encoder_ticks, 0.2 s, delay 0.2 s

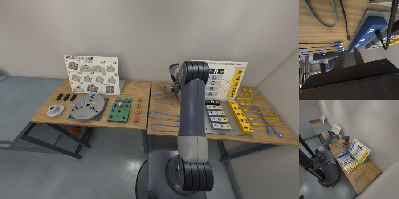R joints -2 59 57 -18 109 -21, 495 -50 88, -68 -31 -67, 41 -91 0, 30. Torso joints 502. Base. Camera 18 158 662, 63 4 -78, 6 -100 0
2027,2716,2699,1847,3286,1805,30,502,0,0,2048

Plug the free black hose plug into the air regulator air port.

2045,2715,2761,1856,3231,1829,22,502,0,0,2048
